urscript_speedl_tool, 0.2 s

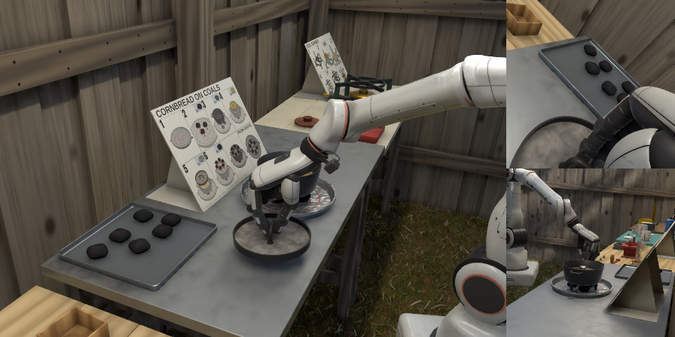R 53 570 926, -1 100 0, -99 -1 16, 0, tips 22 57 176, 33 75 178, 9 74 178, -14 61 79, -31 60 72. Base. Camera 638, 1 42 91, 100 -2 0

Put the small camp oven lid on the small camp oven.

speedl(in_tool([0.001, 0.001, -0.059, 0.00, 0.00, 0.00]), a=5)
rq_move(255)
set_thumb([0.000, 0.000, 0.000])
set_index([0.000, 0.000, 0.000])
set_middle([0.000, 0.000, 0.000])
set_ring([0.000, 0.000, 0.000])
set_little([0.000, 0.000, 0.000])
set_base([0.000, 0.000, 0.00])
